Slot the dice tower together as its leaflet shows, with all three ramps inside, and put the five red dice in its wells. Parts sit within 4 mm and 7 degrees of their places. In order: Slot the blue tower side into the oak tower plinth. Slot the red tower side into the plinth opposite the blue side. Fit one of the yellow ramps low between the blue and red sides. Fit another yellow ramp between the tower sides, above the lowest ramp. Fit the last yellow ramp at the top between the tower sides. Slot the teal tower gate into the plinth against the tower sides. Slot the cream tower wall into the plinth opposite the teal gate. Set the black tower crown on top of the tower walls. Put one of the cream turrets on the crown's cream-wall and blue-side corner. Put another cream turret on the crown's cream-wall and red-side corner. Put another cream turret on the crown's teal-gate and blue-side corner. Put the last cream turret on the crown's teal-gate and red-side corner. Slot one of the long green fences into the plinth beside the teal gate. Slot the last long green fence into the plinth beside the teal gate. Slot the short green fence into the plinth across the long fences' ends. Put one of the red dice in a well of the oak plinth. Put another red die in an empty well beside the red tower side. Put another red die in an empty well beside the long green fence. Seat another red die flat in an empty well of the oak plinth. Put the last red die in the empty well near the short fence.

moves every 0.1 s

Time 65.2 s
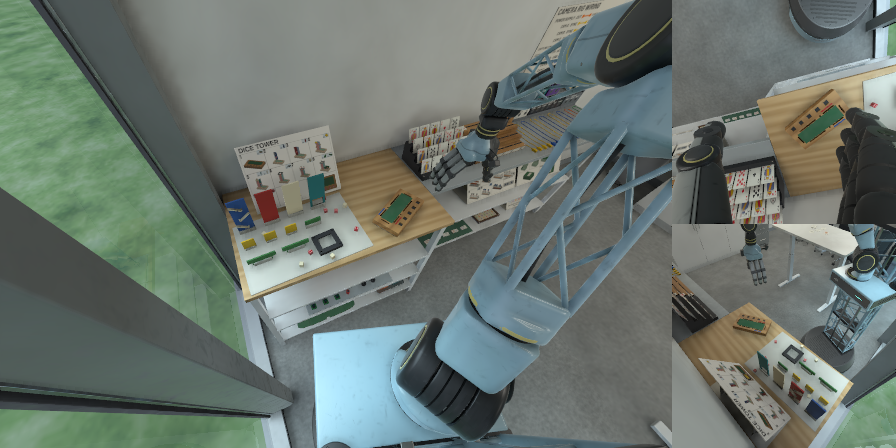C553 R608659418500600500400500490152t500408676i530590678m500590678r470590678e588525324

hold
Ri500503499r500503499
Ri500513494r500513494
Ri500520490r500520490
Ri500528483r500528483
Ri500522485r500522485
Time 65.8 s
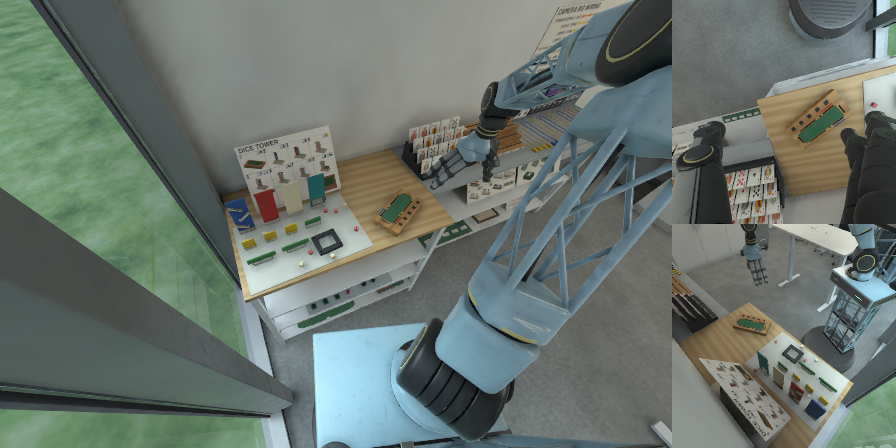C553 R608659418500600500400500490152t500407676i530615665m500590678r470615665e588525324

Ri500512491r500512491
Ri500506495r500506495
Ri500503497r500503497
hold
R497498503i500503498r500503498
R492496509i500504496r500504496
R485494517i500503497r500503497
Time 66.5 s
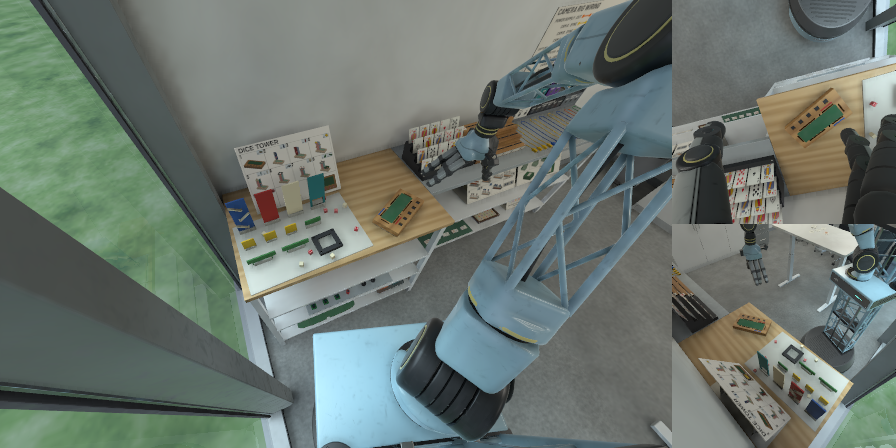C553 R607658420500600500400500491152t500407676i530623658m500590678r470623658e587525325

R478493524
R472490531
R466488537
R464487539
R464489538
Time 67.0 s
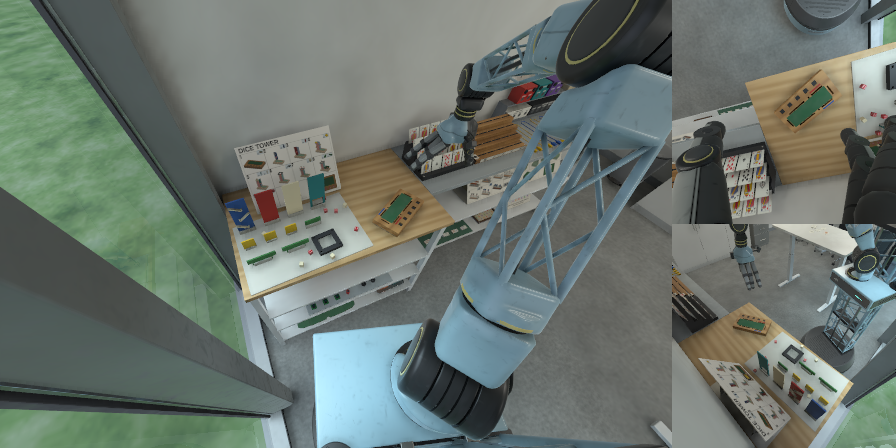C553 R593653435500600499400500490152t500407676i530625656m500590678r470625656e583529334

R469490533
R474492527
R481493520
R487495514
R493497508
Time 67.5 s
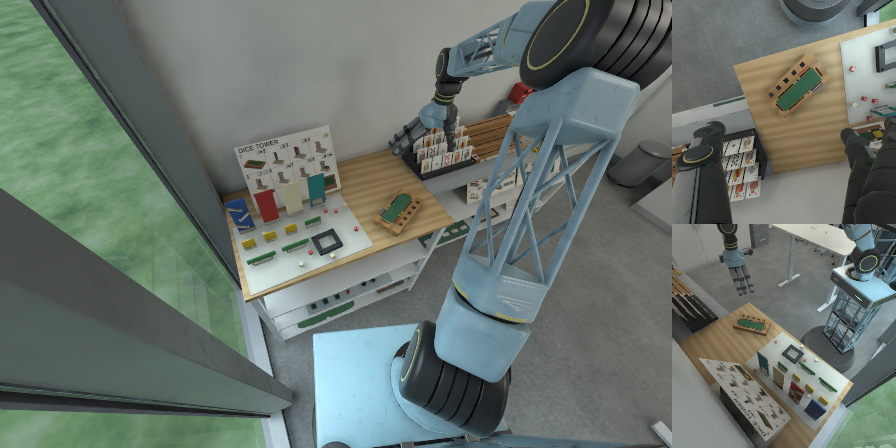C553 R581649448500600499400500490152t500407676i530625656m500590678r470625656e578534342

R497498504
hold
hold
R500500500
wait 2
R501501500501500499500
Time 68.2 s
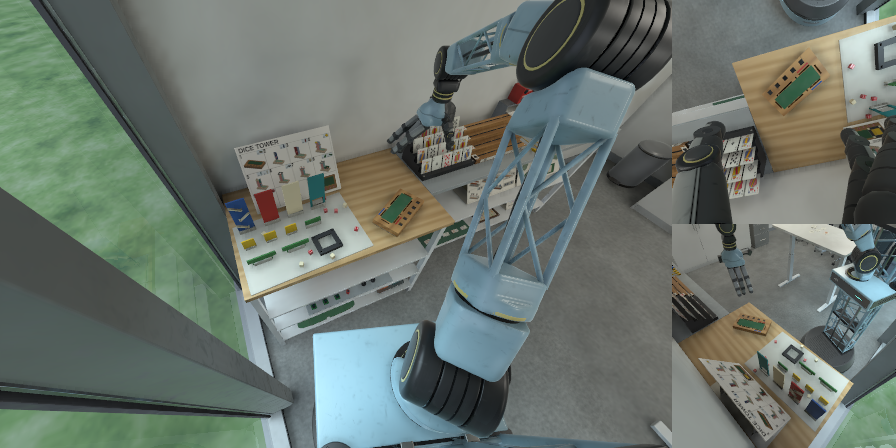C553 R580649449500600500400500490152t500407676i530625656m500590678r470625656e578534343

R503501500502500498500
R504502500503500497500
R505502500503501496500
R506502501504501495500
R506502501505500495500
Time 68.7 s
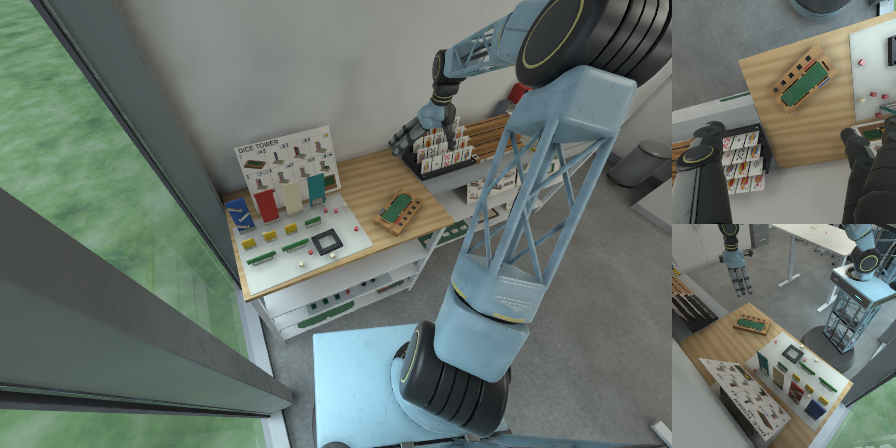C553 R582650449505600504401506492152t500407676i530625656m500590678r470625656e576532341

R507502501506500494500e498494493
R507502501506500494500
R507502501507500494500
R507501501508499494500
R506500500509498493500
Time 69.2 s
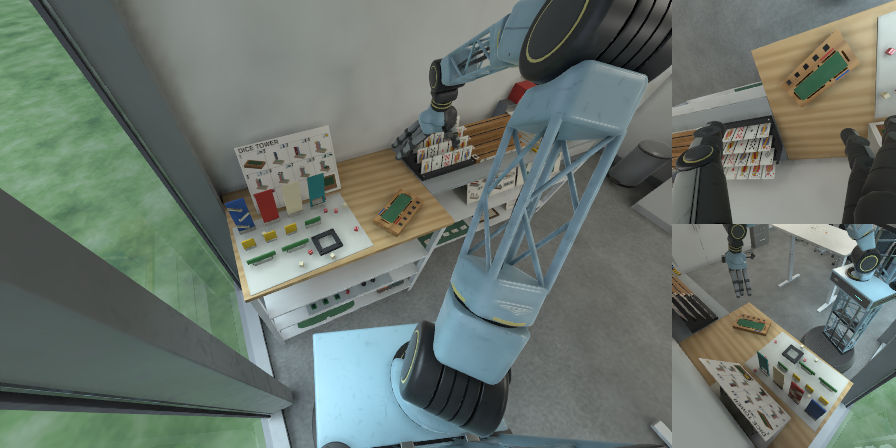C553 R586651450515598515402516492152t500407676i530625656m500590678r470625656e574529337

R506500500509498494500e493490488
R503500500510498494500e494490487
R502499500511497495500
R499498499511495495500
R496497498511494496500
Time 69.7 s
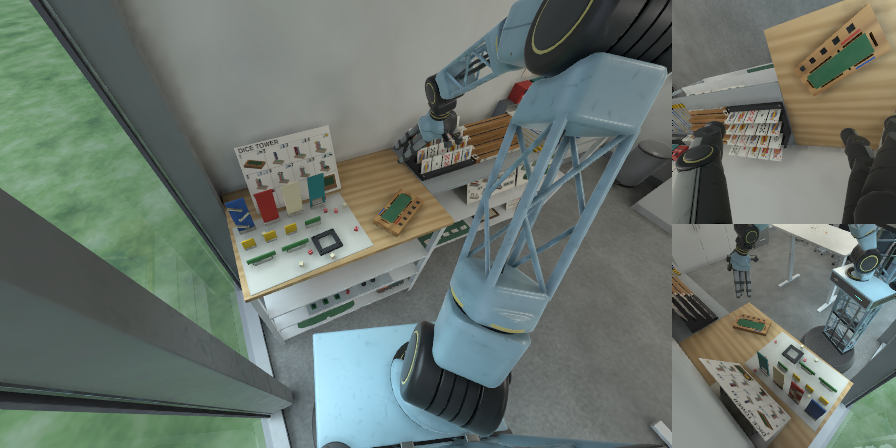C553 R588650451523592533404527491152t500407676i530625656m500590678r470625656e570524331

R493497498511493497500e491489485
R490497498512492498500e492489485
R488496497512491498500e490490485
R485496498511489498500
R481495501510486498500
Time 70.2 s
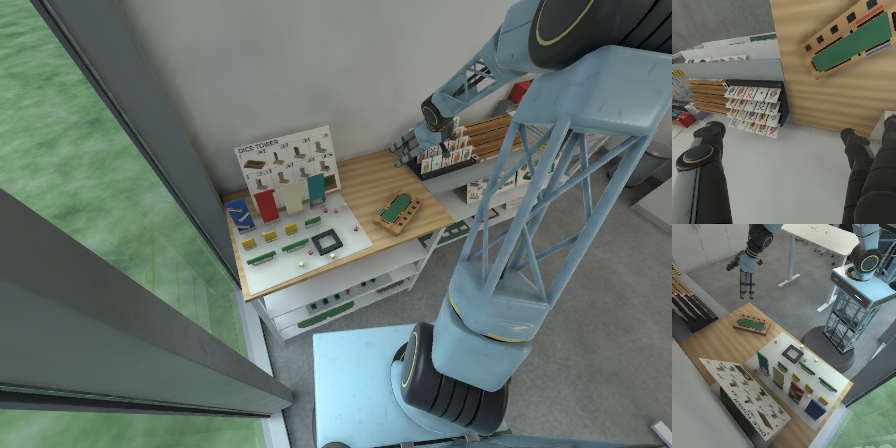C553 R583649451521582553407534483152t500407676i530625656m500590678r470625656e564518324

R480495504509484498500
R480495508508483498500
R480495511507481496500
R481495515506480495500e489501505
R481495516504480493500e487503508
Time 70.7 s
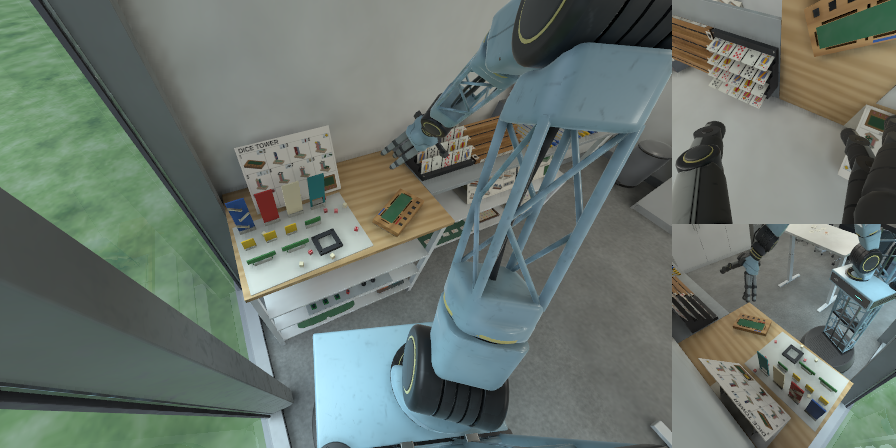C553 R573646455506573568418543461152t500407676i530625656m500590678r470625656e558517323

R482495516503480492500e486504510
R482496516503480492500e484505511
R483497515502480491500e484505511
R484499513501480491500e483506511
R485500511499481491500e483506512
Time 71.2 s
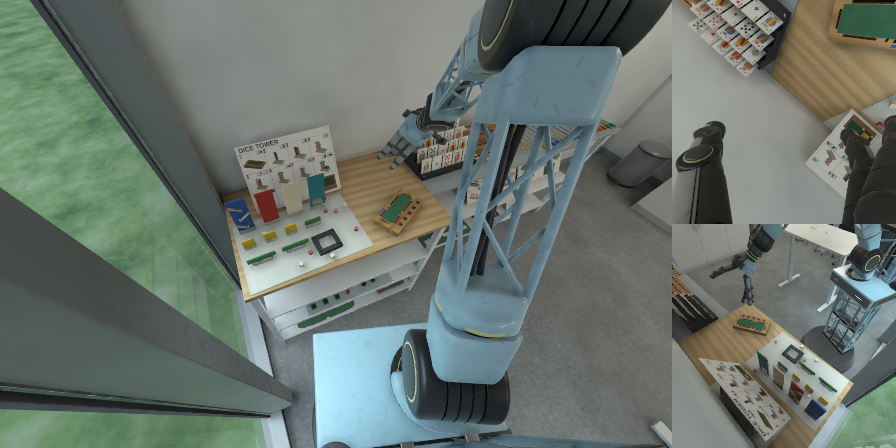C553 R563644463493571570444555438152t500407676i530625656m500590678r470625656e551520329

R486502508498481492500e483507512
R489503506497482492500e484507512
R492506503496482492500e483509514
R496507502494483492500e482510515
R501509500492484493500e482513518
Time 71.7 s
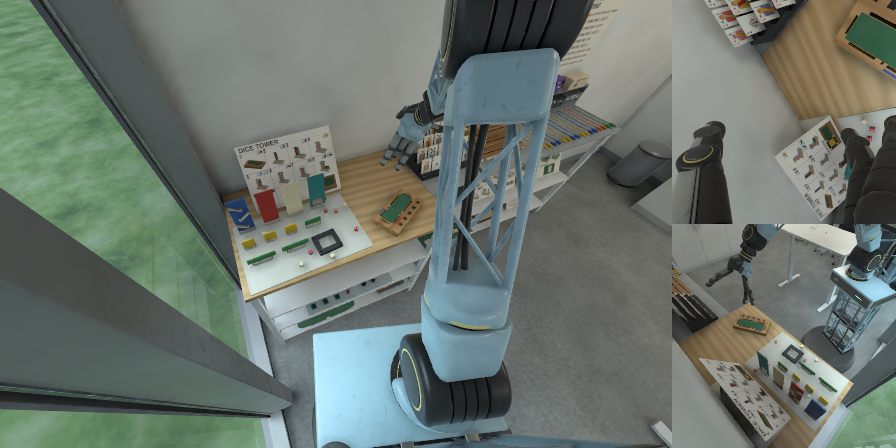C553 R558647465482577561475556421152t500407676i530625656m500590678r470625656e542524335

R506511498491485493500e483515519
R511510496489488494500e483515519
R514509494488490494500e484516519
R515507493488492495500e484516518
R516506491488493495500e485516517
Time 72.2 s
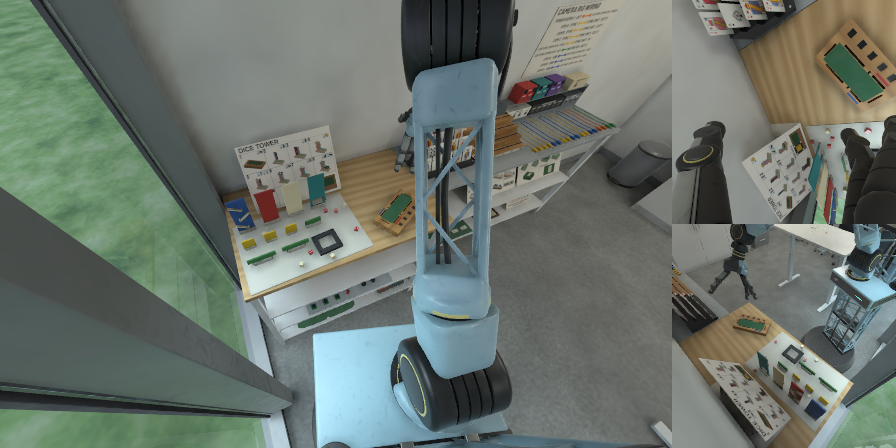C553 R563652462480589541498542409152t500407676i530625656m500590678r470625656e534531344

R517504490488495494500e485515516
R517502489488496494500e486515515
R517500489488497494500e487515514
R516498489489497494500e488514512
R515497489489498494500e488513511
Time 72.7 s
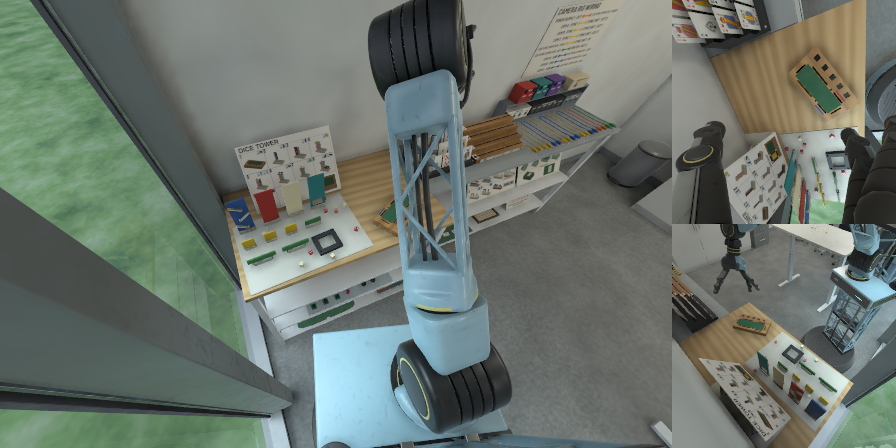C553 R572653456487597521508522403152t500407676i530625656m500590678r470625656e527538351

R513496490490499494500e488512510
R512496490491499494500e490511508
R510495491492499495500e491510507
R509495492493500495500e492509506
R508494494494500496500e493507505
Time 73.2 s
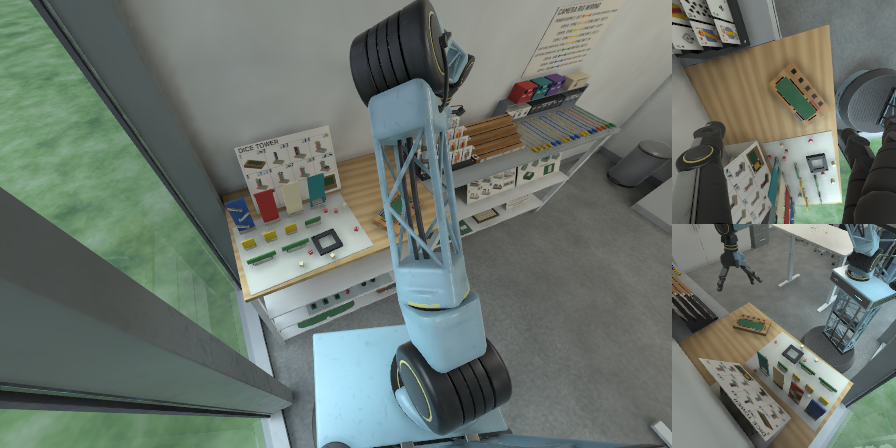C553 R578650451496600506511507401152t500407676i530625656m500590678r470625656e522543355

R506496494495500496500
R505496495496500497500
R503498497497500498500
hold
hold
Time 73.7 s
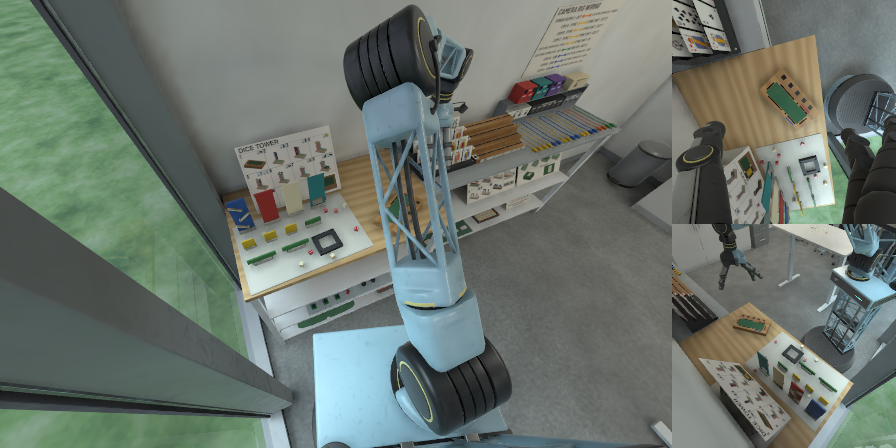C553 R580649449500600500511500401152t500407676i530625656m500590678r470625656e521545356

R500499500
hold
hold
R495501499500499500500t500501500
R488502498499498501500t500504500m500496500
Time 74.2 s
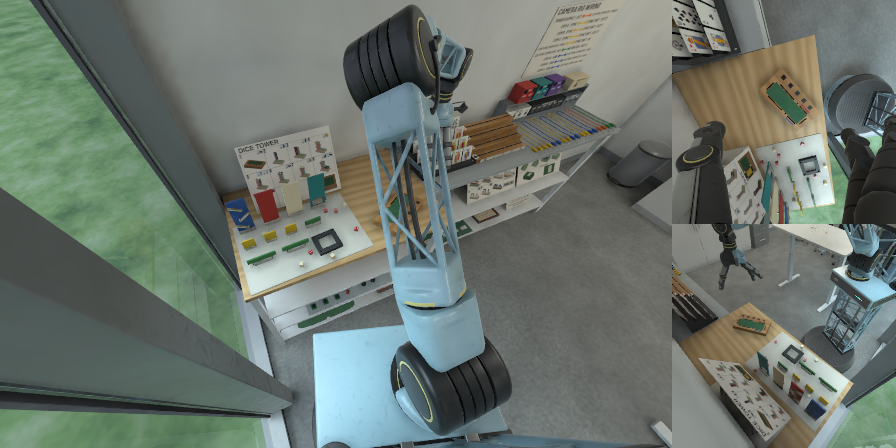C553 R580649449500600500512500401152t500408676i530625656m500590678r470625656e520545356

R477503496499498501500t500507500m500493500
R470503494499497501500t500510500m500490500
R461504493499497501500t500510500m500490500
R456505492499497501500t500510499m500490499
R453507491499497501500t500508499m500489499
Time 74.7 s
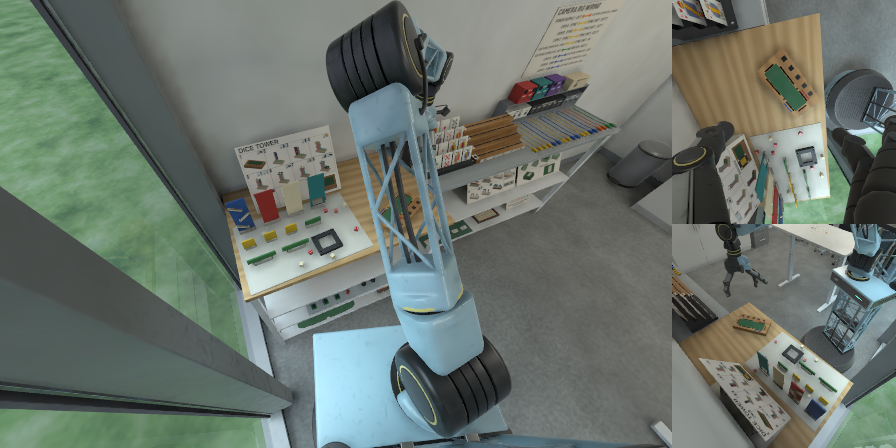C553 R564651446498600498516499401132t500421676i530625656m500576678r470625656e513543352

R453506491499497502500t500506500m500489500
R453505491498497502500t500506500m500490500
R453505492498497501500t500507500m500489500
R453506492498497501500t500508500m500489500
R453506491499497501500t500508500m500488500
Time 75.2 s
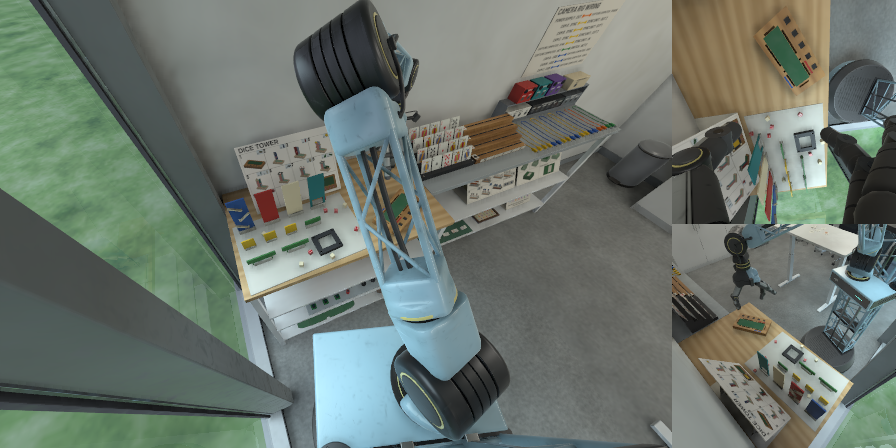C553 R540654442497600496521497402105t500431676i530625656m500559678r470625656e503541345

R454505491499497502500t500508499m500489500
R453506491499497502500t500509500m500488500
R453506491499497501500t500509500m500488500
R452506491499497501500t500509500m500488500
R452505491498497501500t500509500m500488500
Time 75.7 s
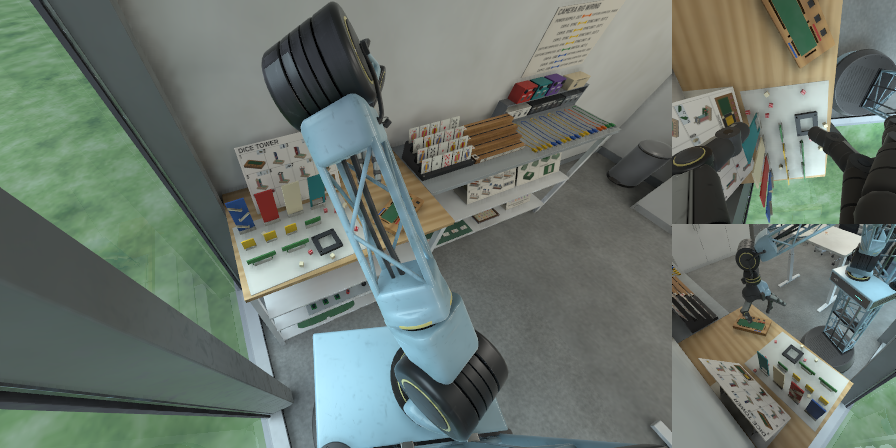C553 R516656437495600494526496404077t500442676i530625656m500542678r470625656e494541339

R453506492498497501500t500509500m500488500
R454506492499497501500t500510500m500488500
R453506491499497502500t500511500m500495500
R452505491499497502500t500512500m500495500
R453506492499497502500t500512500m500497500
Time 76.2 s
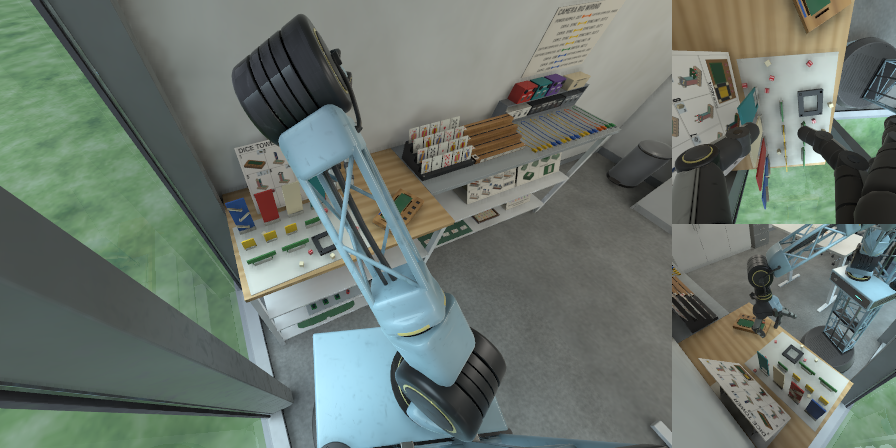C553 R492659433493599492531494405049t500456676i530625656m500529678r470625656e486542334

R453506492499497501500t500512500m500497500
R453505491499497501500t500512500
R453505491498497501500t500503499i500499501m500494499r500499501
R453506492498497501500t500512496i500494505m500480493r500494505
R454506492499497501500t500503500i500500501m500501500r500500501
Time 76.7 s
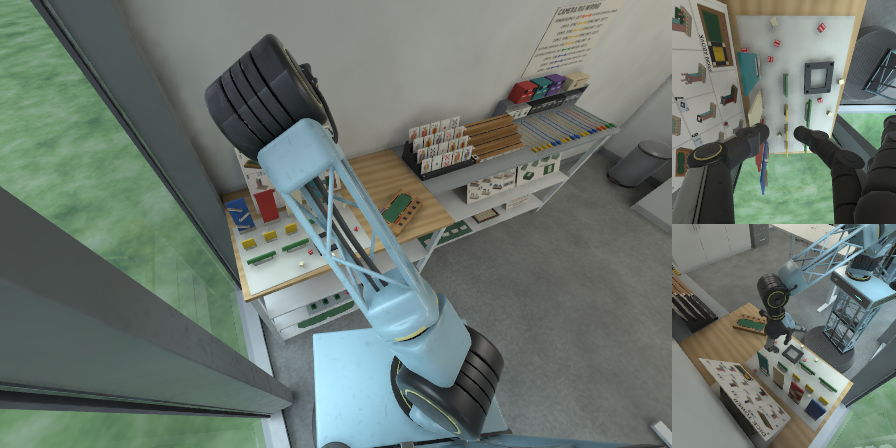C553 R468662428493599489536492407027t500469675i530624658m500520676r470624658e477546331

R453505491499497502500t500504499m500498499
R453505491499497502500t500500502m500511504
R453505492499497502500t500500501m500506502
R453506492499497501500
R453506491499497501500
